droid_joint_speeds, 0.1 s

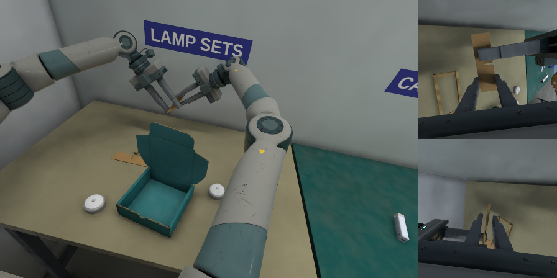R joints 102 18 -99 42 -32 75 -160, 806 -34 163, 0 77 -64, -1 -64 -77, 24. L joints 100 19 -83 63 122 -74 44, 740 -29 164, 0 -64 -77, -1 -77 64, 39. Torso joints 496. Camera 85 -230 585, 77 5 -63, 17 -98 13

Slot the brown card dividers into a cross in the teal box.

[0.00, 0.00, 0.00, 0.00, 0.00, 0.00, 0.00, 1.00, 0.00, 0.00, 0.00, 0.00, 0.00, 0.00, 0.00, 0.73, 0.000]
